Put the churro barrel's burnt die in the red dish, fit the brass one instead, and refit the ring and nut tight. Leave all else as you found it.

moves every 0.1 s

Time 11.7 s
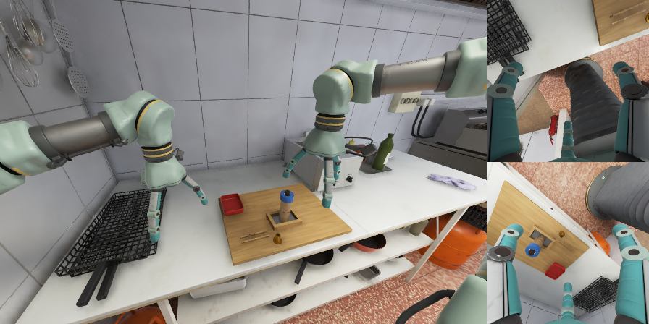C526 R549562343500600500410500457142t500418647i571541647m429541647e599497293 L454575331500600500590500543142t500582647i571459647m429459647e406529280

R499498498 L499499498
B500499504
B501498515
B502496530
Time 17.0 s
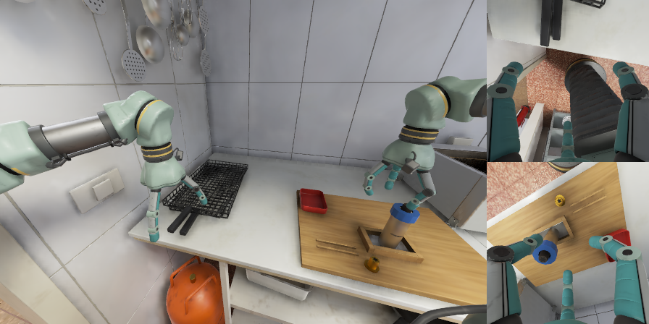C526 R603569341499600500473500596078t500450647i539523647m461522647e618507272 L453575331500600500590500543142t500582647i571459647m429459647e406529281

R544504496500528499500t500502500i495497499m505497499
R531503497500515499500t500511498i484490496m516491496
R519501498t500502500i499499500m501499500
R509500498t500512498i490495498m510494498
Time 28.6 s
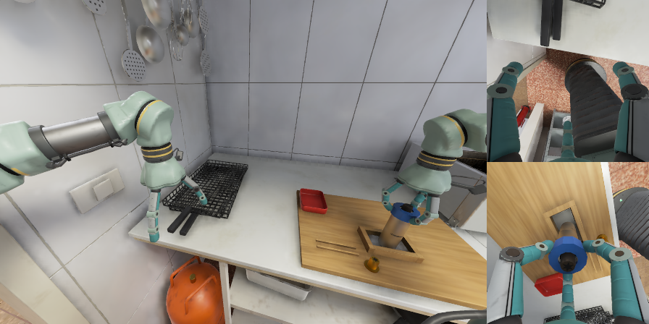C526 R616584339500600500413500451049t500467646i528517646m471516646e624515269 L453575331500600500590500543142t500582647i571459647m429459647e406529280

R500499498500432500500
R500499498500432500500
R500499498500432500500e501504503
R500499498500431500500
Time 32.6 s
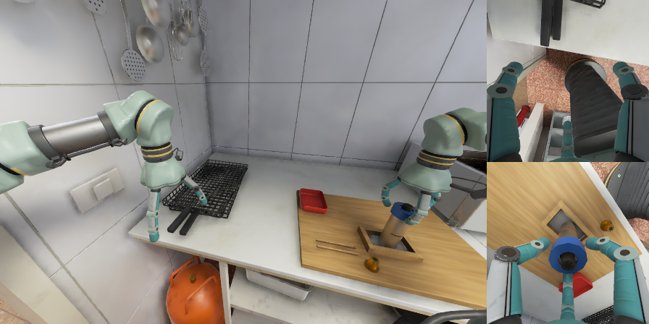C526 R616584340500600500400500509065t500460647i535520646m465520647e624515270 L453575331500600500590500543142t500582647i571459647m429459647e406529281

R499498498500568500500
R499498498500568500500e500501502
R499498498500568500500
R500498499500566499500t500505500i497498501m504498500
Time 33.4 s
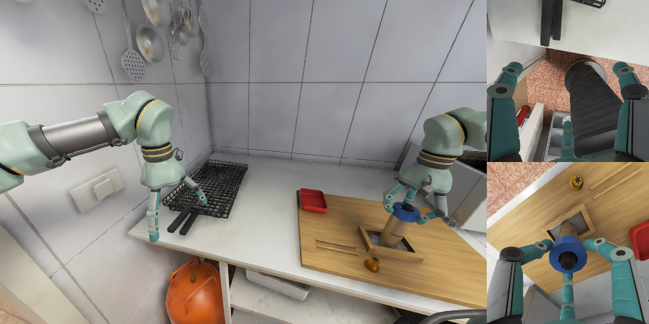C526 R616584339500600500474500597054t500466647i531518647m470517647e623514270 L453575331500600500590500543142t500582647i571459647m429459647e406529280

Rt500511496i486492495m514492495
Rt500521492i474485488m526485488
Rt500527489i467481482m533480481
Rm532481482
Ri468482483
Rt500525490m531481483
Ri469482484
R500497498
Rt500524490i470483484m530482484
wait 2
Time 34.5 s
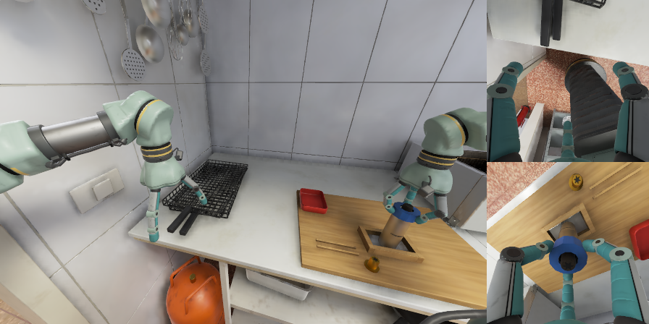C526 R616584339500600500474500597050t500468646i529517646m472517646e623514269 L453575331500600500590500543142t500582647i571459647m429459647e406529280

R500497498500494500500
R500498498500485500500
R500498498500467500500
R500498498500449500500
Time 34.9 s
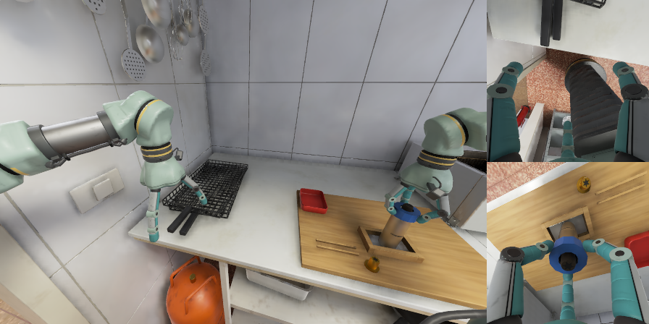C526 R616584339500600500451500587050t500468646i528517646m471517646e623514269 L453575331500600500590500543142t500582647i571459647m429459647e406529280

R500498498500437500500e502504504
R499498498500433500500
R499498499500432500500
R499498498500432500500
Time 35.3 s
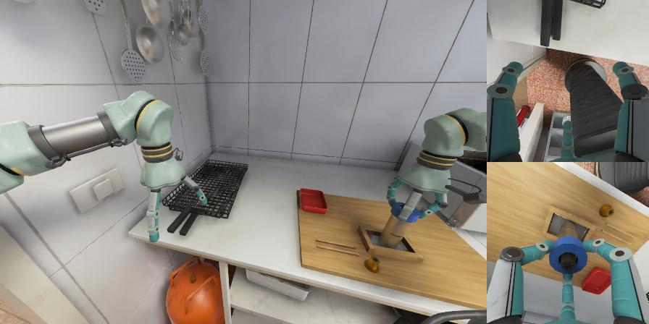C526 R616584339500600500403500525050t500468646i528517646m471516646e624515269 L453575331500600500590500543142t500582647i571459647m429459647e406529280

R499498498500432500500
R499498498500432500500
R499498498500431500500
R499498498500431500500e502504503
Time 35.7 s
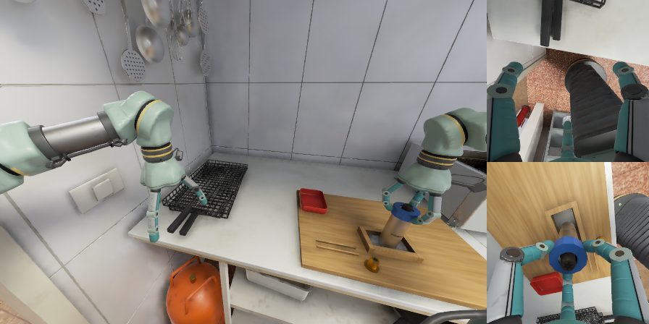C526 R616584339500600500417500445049t500468646i528517646m471516646e624515269 L453575331500600500590500543142t500582647i571459647m429459647e406529280

R500498498500431500500i470482484m531482483
R500498498500432500500
R500498498500432500500
R500498498500432500500
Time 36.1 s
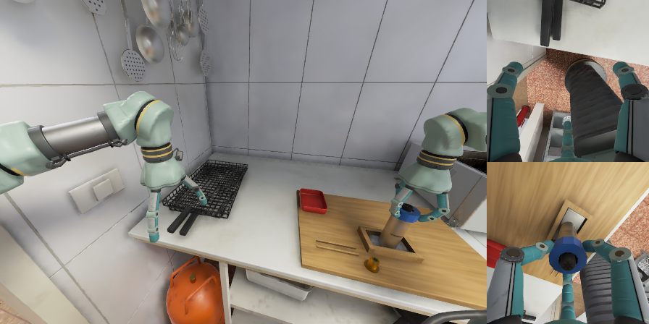C526 R616584339500600500485500401049t500468646i528517646m471516646e624515269 L453576331500600500590500543142t500582647i571459647m429459647e406529280

R500498498500431500500
R500498498500432500500
R500498498500432500500e501503503
R500498498500432500500
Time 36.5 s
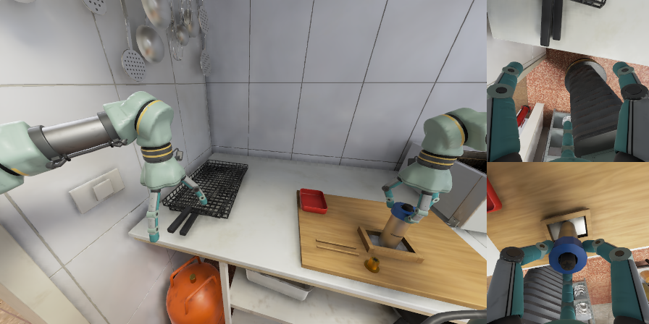C526 R616584339500600500563500422049t500468646i528517646m471516646e624515269 L453576331500600500590500543142t500582647i571459647m429459647e406529280

R500498498500431500500
R500498498500431500500
R500498498500431500500t500525490i470481484m532483483
R500498498500435500500t500519493i477485489m525487488
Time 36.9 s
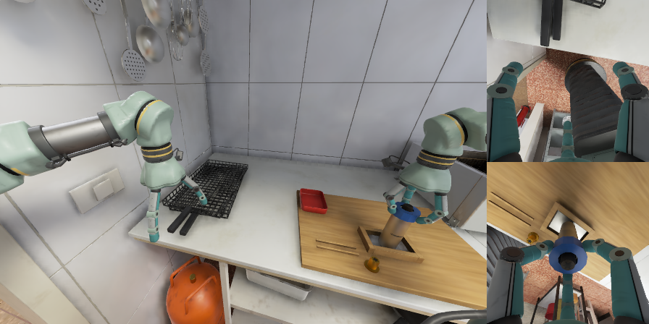C526 R616584339500600500600500495049t500468646i528517646m472516646e624515269 L453575331500600500590500543142t500582647i571459647m429459647e406529280

R500498498500449500500t500507498i491495497m509495497
R500498498500466500500t500499500i500501500m499500500
R500499498500483500500t500498500i501501500m498501500
Rt500497500i502502500m497501500
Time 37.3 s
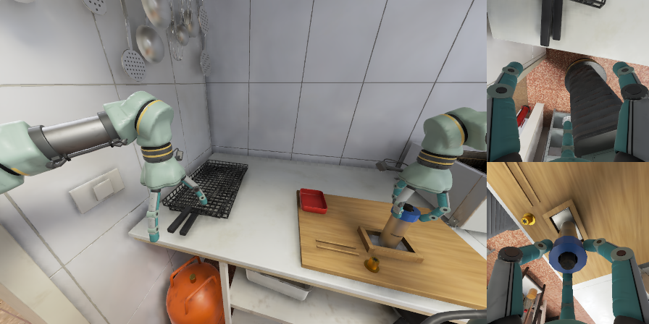C526 R617584339500600500594500534055t500465646i530518646m469517646e624515270 L453575331500600500590500543142t500582647i571459647m429459647e406529280

Rt500497500i503502500m497502500
Rt500495500i504502500m496503500
Rt500497500
hold
hold
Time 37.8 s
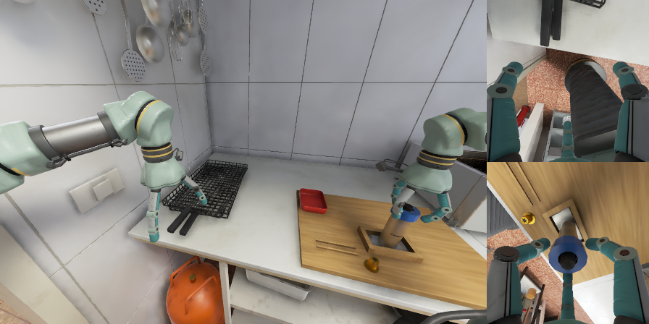C526 R616584339500600499594500534064t500460646i534520646m465520646e624515270 L453575331500600500590500543142t500582647i571459647m429459647e406529281

hold
R499499499
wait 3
R500498498501505500500
R500498498501513500500e502504502
R500498498500532500500
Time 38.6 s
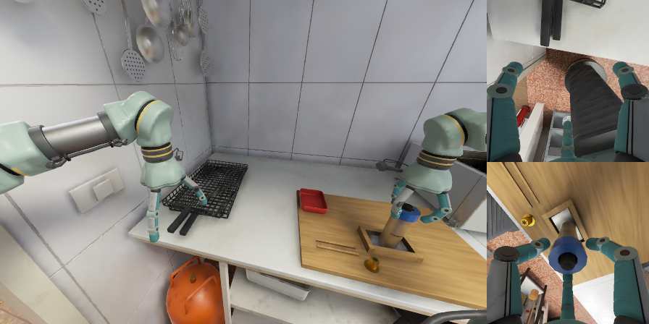C526 R616584339500600500596500529064t500460646i534520646m465520646e624515269 L453575331500600500590500543142t500582647i571459647m429459647e406529280

R499499499500550500500
R499498499500562500500
R499498499500567500500
R500498498500568500500e500502503
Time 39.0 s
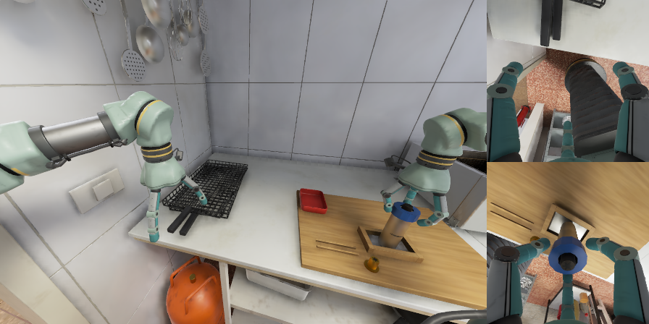C526 R616584340500600500593500463064t500460646i535520646m465520646e624515270 L453575331500600500590500543142t500582647i571459647m429459647e406529280

R500498498500568499500
R499498498500568499500
R499498499500568499500
R499498499501568500500e501502503
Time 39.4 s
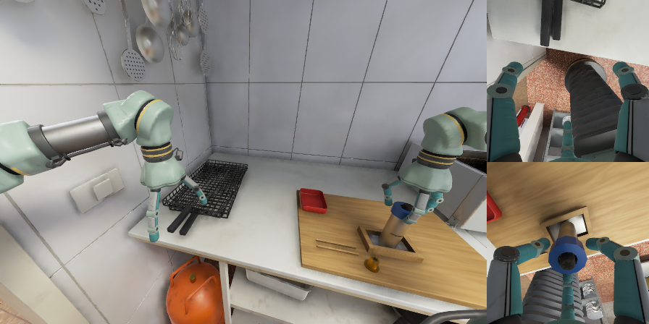C526 R616583340500600500535499406064t500460646i535520646m465520646e624515270 L453575331500600500590500543142t500582647i571459647m429459647e406529280

R500498498501568500500
R500498498500569500500
R500499498500569500500
R499499499500568500500
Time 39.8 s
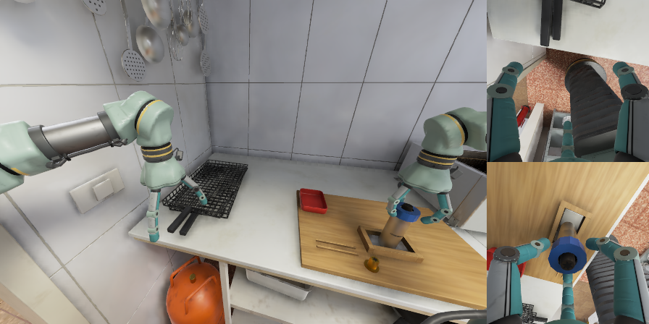C526 R616584340500600500454500411064t500460646i535520646m465520646e624515270 L453575331500600500590500543142t500582647i571459647m429459647e406529281

R499498499500568500500e501502503
R499498498500568500500
R500498498500568500500
R500499498500568500500
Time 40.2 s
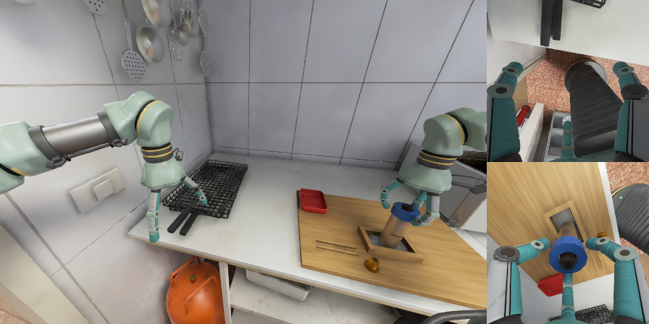C526 R616584339500600500403500474064t500460646i535520646m465520646e624515269 L453576331500600500590500543142t500582647i571459647m429459647e406529281

R499498499500568500500
R499498499500569500500e500501503
R499498499500568499500
R500498498500568499500
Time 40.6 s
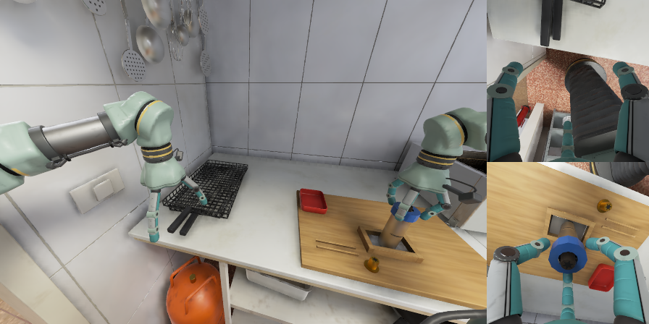C526 R616584340500600500416500555064t500460646i535520646m465520646e624515270 L453576331500600500590500543142t500582647i571459647m429459647e406529281

R500498498500565500500t500503500i497498500m503498500
R499498498501550500500t500504500i496498500m504498500
R499498499501532500500i496498500m504498500
R499498499500515500500t500504500i496498500m504498500
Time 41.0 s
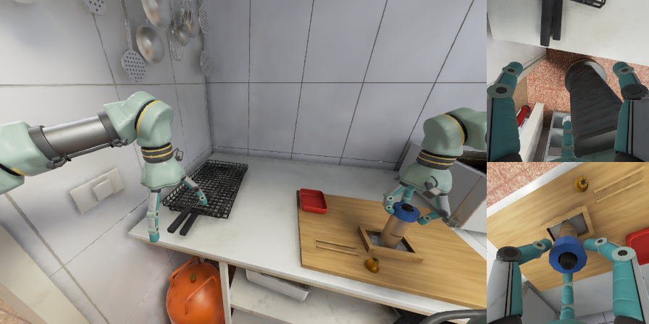C526 R616584340500600500466500594057t500464646i531519646m468518646e623514270 L453576331500600500590500543142t500582647i571459647m429459647e406529281

R500498498500506500500t500504500i497498500m504498500
Rt500499500i497498500m504498500
Rt500508498i489493497m511493497
Rt500519494i476486490m523486490
Rt500527489i467481482m533481481
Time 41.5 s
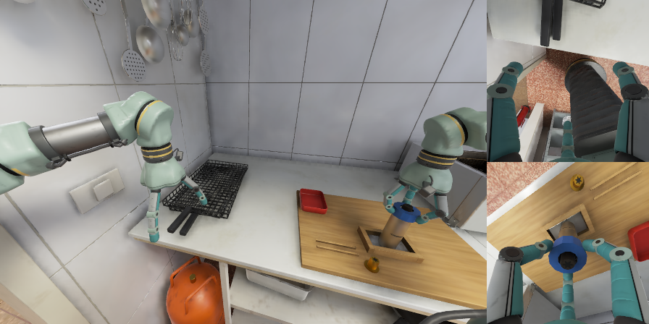C526 R616584339500600500471500596050t500467646i529517646m472517646e623514269 L453576331500600500590500543142t500582647i571459647m429459647e406529280

R500499498m532481482
R500500499500499500500
R499500499500495500500t500524490
R499500499500487500500e502505503
R500499499500468500500
